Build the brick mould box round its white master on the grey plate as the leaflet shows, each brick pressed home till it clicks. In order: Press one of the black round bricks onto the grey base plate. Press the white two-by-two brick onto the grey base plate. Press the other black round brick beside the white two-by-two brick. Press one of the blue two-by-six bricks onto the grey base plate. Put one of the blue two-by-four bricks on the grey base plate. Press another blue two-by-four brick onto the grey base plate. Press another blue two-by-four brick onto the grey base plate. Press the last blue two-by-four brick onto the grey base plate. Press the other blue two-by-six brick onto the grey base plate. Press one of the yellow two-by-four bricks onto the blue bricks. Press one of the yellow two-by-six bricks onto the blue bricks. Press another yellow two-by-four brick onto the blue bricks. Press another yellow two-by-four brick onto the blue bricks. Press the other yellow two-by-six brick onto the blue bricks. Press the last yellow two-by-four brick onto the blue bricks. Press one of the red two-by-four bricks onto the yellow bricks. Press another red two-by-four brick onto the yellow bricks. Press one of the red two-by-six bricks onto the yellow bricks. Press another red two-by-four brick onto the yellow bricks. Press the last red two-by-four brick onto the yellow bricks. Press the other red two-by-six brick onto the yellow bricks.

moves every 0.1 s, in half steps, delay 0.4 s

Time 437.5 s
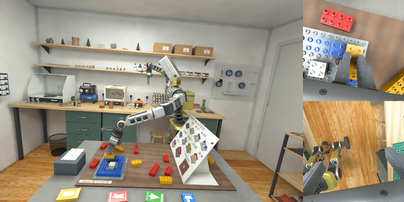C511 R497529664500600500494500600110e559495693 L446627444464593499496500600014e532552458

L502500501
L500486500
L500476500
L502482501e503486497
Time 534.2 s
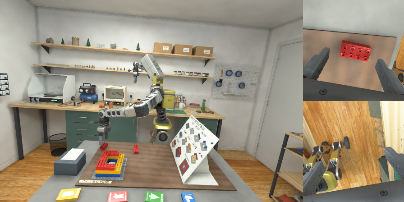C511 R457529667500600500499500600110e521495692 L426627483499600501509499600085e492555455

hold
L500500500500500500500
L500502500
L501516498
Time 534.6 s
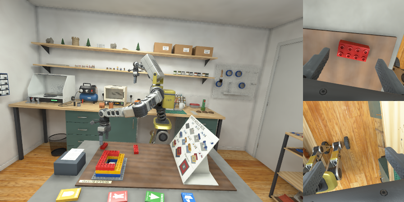C511 R457529667500600500499500600110e521495692 L427628483500600500510500600085e491556455

L502532499
L501536498
L500532500
L500524500
L500514500
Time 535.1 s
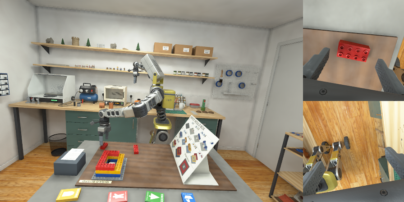C511 R457529667500600500499500600110e521495692 L427631483500600500509500600085e491557456

L500506500
hold
L500500500500498500460
L500500500500498500460
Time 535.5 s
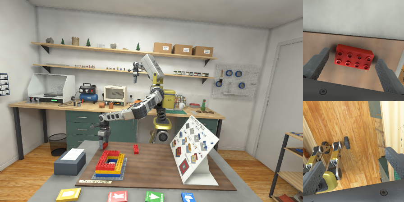C511 R457529667500600500499500600110e521495692 L427637483500600500510500600085e490559456

L500500500500500500460
L500500500500502500490
L500500500500500500490
L500500500500500500490
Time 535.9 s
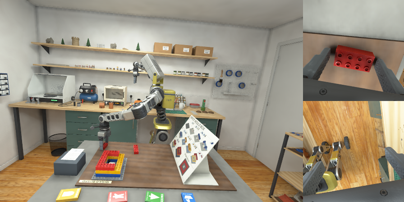C511 R457529667500600500499500600110e521495692 L427637483500600500509500600063e490559456

hold
hold
hold
hold
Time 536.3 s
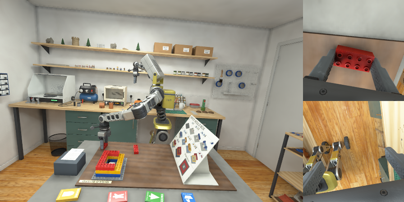C511 R457529667500600500499500600110e521495692 L427637483500600500509500600063e490559456

L500478500
L502454499
L509432492500498500500
L518424480500496500500
L542440456500494500500
L564460433500494500500
L578476419501494498500
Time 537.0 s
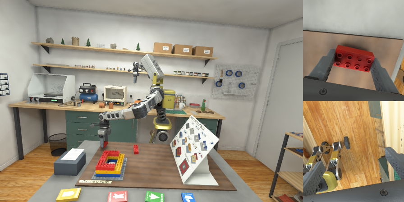C511 R457529667500600500499500600110e521495692 L427631483500600500509500600063e492556455

L582484412501492498500
L585482410500492500500
L584476412500494500500
L581476417500494500500
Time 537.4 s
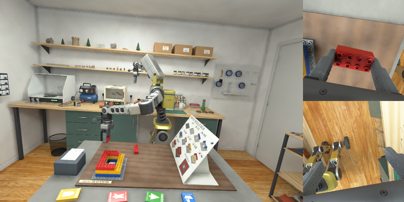C511 R457529667500600500499500600110e521495692 L438619471500600500505500600063e508547449

L573486423501494498500e566468509
L554510443501494498500
L534530464
L516530482498498499500
